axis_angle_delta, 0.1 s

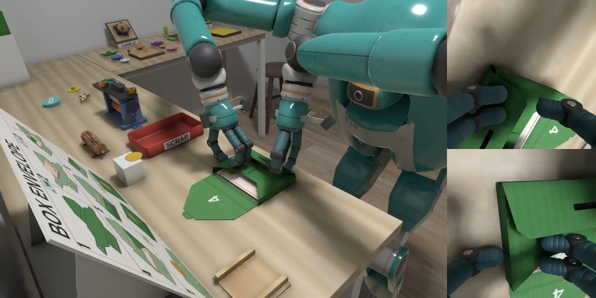R 458 -149 16, 1 30 -96, 1 96 30, 33, tips 0 -26 129, 12 26 132, -12 24 130. L 429 -29 40, 36 8 -93, 84 40 36, 27, tips 0 23 130, 12 -21 131, -12 -22 131. Base. Camera 844 329 436, -52 -68 -53, -77 64 -7

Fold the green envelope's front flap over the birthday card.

right position: 2.1 0.3 1.3; rotation: -0.15 -0.12 0.98 8.2; gripper: 2.6; thumb: 0.0 0.5 0.0; index: 0.0 -0.6 -0.1; middle: 0.0 -0.4 0.1
left position: 0.1 -0.1 -0.2; rotation: 0.98 -0.17 -0.11 0.1; gripper: 2.8; thumb: 0.0 0.0 0.0; index: 0.0 0.0 0.0; middle: 0.0 -0.1 0.2
base: 0.0 0.0 0.0
